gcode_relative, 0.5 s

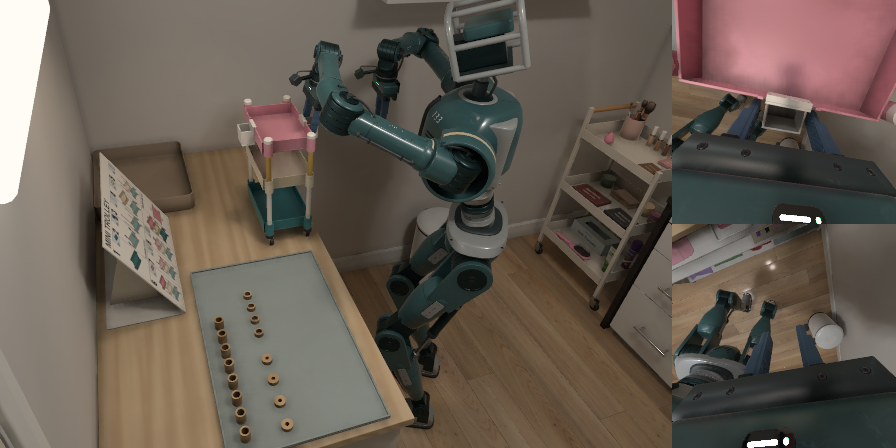R 303 -197 297, 1 0 -100, 48 -88 0, 34. L 483 7 331, 18 10 -98, 56 -83 1, 62. Base. Camera 111 1356 1049, 15 -77 -61, -97 -24 7

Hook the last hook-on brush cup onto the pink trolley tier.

T2 G91 G1 X-26.1 Y-2.8 Z65.1
